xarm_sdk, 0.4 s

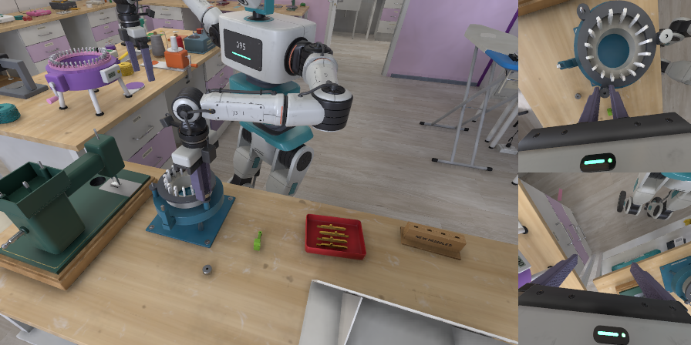R 375 -333 303, 0 0 -100, 0 100 0, 128. L 497 263 167, 0 0 -100, -90 -44 0, 22. Base. Camera 744 759 685, -52 -57 -64, -75 66 2
right.set_servo_cartesian([375.2, -332.5, 302.9, 180.0, 0.0, -180.0])
right.set_gripper_position(850)
left.set_servo_cartesian([497.5, 262.9, 166.9, 180.0, 0.2, -64.1])
left.set_gripper_position(148)
base.move(0.0, 0.0, 0.0)

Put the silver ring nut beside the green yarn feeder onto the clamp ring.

left.set_servo_cartesian([497.7, 262.6, 162.1, 180.0, 0.2, -98.3])
left.set_gripper_position(0)
